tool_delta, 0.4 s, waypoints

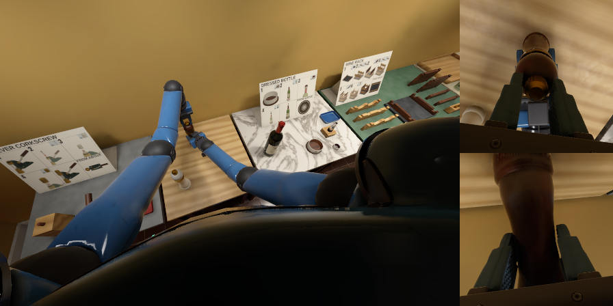R -241 802 549, -56 50 66, -77 -1 -64, 46. L -241 678 550, 0 100 0, 89 0 45, 32. Base. Camera 897, 0 88 47, 100 0 0

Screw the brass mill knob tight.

R502500501500501500491 L500500500500500521504 B500500500
